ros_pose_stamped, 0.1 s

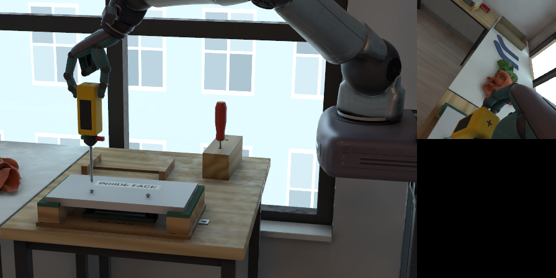R 639 40 291, -1 0 -100, 100 -6 -1, 36, tips 15 20 124, 24 71 125, 5 70 125, -10 43 56, -22 42 51. Base. Camera 156 1413 596, 16 -95 -27, -99 -17 2
pose: {position: {x: 0.6395, y: 0.0398, z: 0.2908}, orientation: {x: -0.729, y: -0.684, z: 0.005, w: 0.006}}
gripper: {position: 0.0358}
thumb: {thumb_x: 0.0153, thumb_y: 0.0198, thumb_z: 0.1244}
index: {index_x: 0.0243, index_y: 0.0707, index_z: 0.1252}
middle: {middle_x: 0.0052, middle_y: 0.0704, middle_z: 0.1255}
ring: {ring_x: -0.0103, ring_y: 0.0426, ring_z: 0.0555}
little: {little_x: -0.0221, little_y: 0.0421, little_z: 0.0508}
base: {forward: 0.0000, left: 0.0000, turn_left: 0.000}

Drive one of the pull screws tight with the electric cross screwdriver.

pose: {position: {x: 0.6407, y: 0.0400, z: 0.2830}, orientation: {x: -0.730, y: -0.684, z: 0.004, w: 0.006}}
gripper: {position: 0.0209}
thumb: {thumb_x: 0.0182, thumb_y: 0.0558, thumb_z: 0.1122}
index: {index_x: 0.0225, index_y: 0.0538, index_z: 0.1202}
middle: {middle_x: 0.0049, middle_y: 0.0507, middle_z: 0.1175}
ring: {ring_x: -0.0106, ring_y: 0.0421, ring_z: 0.0561}
little: {little_x: -0.0217, little_y: 0.0421, little_z: 0.0508}
base: {forward: 0.0000, left: 0.0001, turn_left: 0.000}
